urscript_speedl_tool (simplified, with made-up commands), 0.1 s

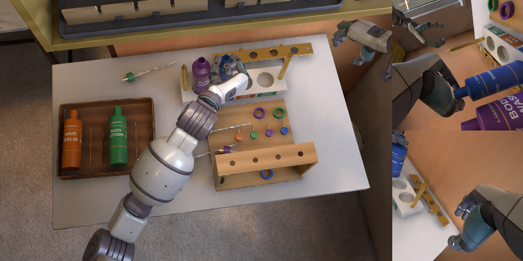R 449 990 608, -3 98 18, -60 -17 78, 53, tips 21 22 153, 30 95 155, 6 95 155. L 84 987 574, -14 27 95, -99 3 -15, 10, tips 21 -38 152, 23 -81 154, 9 -56 79. Base. Camera 1195, 0 94 34, 100 0 0

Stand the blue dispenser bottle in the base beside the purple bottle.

right: speedl(in_tool([0.005, 0.134, 0.176, 0.19, -0.13, 0.56]), a=5)
right: rq_move(142)
right: set_thumb([0.000, 0.000, 0.000])
right: set_index([0.000, 0.000, 0.000])
right: set_middle([0.000, 0.000, 0.000])
left: speedl(in_tool([-0.093, 0.024, -0.051, 0.15, 0.11, -0.08]), a=5)
left: rq_move(209)
left: set_thumb([-0.001, 0.044, 0.006])
left: set_index([-0.005, -0.034, 0.003])
left: set_middle([0.000, 0.000, 0.035])
set_base([0.000, 0.000, 0.00])
